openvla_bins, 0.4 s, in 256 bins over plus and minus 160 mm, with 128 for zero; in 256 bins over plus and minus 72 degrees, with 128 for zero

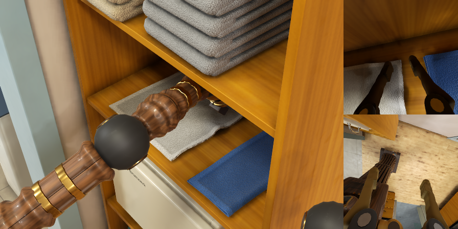R 199 295 759, 4 74 67, 63 50 -59, 100. L 179 -21 1269, 51 24 82, 68 47 -56, 40. Camera 2137, -4 -74 -68

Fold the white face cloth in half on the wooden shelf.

128 128 128 128 128 128 255 63 124 110 129 131 130 95
